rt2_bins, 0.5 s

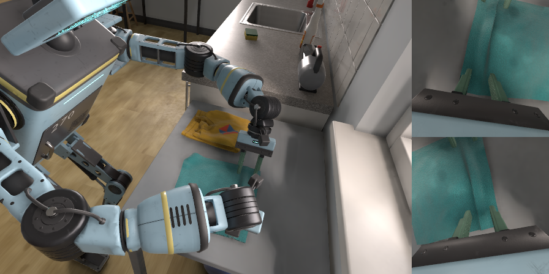R 674 -125 833, 0 43 -90, 100 -1 0, 41. L 673 52 830, 0 -44 -90, -100 0 0, 39. Base. Camera 662 -496 1437, -18 72 -67, 95 31 8

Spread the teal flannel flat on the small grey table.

0 128 128 116 128 128 128 160 128 128 117 129 129 128 164 128 128 128
